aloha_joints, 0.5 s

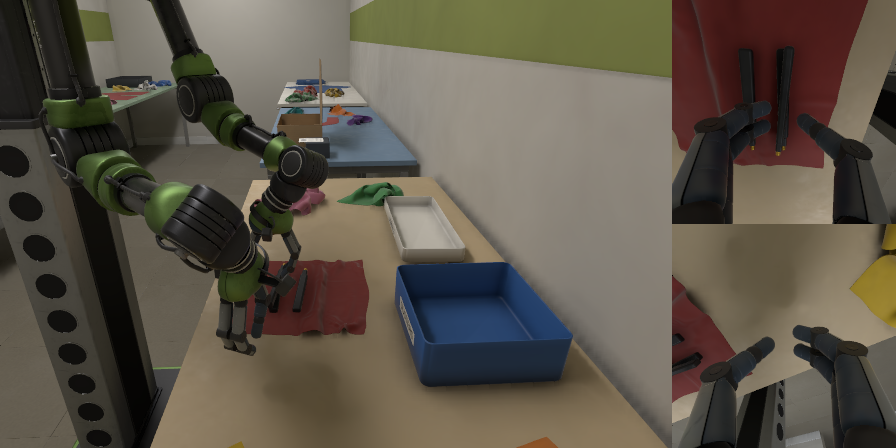R joints 46 -6 98 38 -105 73, 349 -399 92, 0 0 -100, -39 -92 0, 20, tips 0 -19 146, 12 18 147, -12 18 147. L joints -46 23 57 26 -110 42, 366 -141 68, 0 0 -100, -99 12 0, 28, tips 0 23 146, 12 -22 147, -12 -22 146. Torso joints 759. Base. Camera 455 -946 524, 5 91 -40, 100 -5 0
[-0.806, 0.401, 0.990, 0.447, -1.928, 0.730, 0.22, 0.000, 0.023, 0.146, 0.012, -0.022, 0.147, -0.012, -0.022, 0.146, 0.795, -0.108, 1.707, 0.670, -1.838, 1.280, 0.16, 0.000, -0.019, 0.146, 0.012, 0.018, 0.147, -0.012, 0.018, 0.147, 0.759, 0.000, 0.000, 0.000]

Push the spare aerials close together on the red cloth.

[-0.806, 0.391, 1.023, 0.451, -1.948, 0.740, 0.23, 0.000, 0.024, 0.146, 0.012, -0.022, 0.147, -0.012, -0.022, 0.146, 0.797, -0.109, 1.728, 0.673, -1.855, 1.292, 0.16, 0.000, -0.019, 0.145, 0.012, 0.018, 0.147, -0.012, 0.019, 0.146, 0.733, 0.000, 0.000, 0.000]
